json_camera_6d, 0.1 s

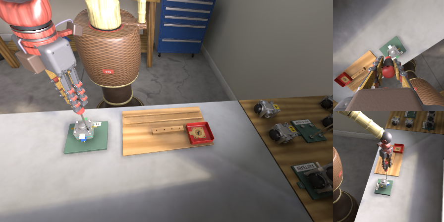R -262 -32 432, -12 61 78, -91 -39 16, 30. Camera 601, 13 -62 -77
{"arm": {"position": [-0.262, -0.032, 0.432], "rotation": [-0.403, 0.692, -0.599, -0.907, -0.390, 0.159], "gripper": 0.030}}

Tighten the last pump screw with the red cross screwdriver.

{"arm": {"position": [-0.261, -0.032, 0.431], "rotation": [0.131, 0.791, -0.597, -0.982, 0.022, -0.186], "gripper": 0.022}}
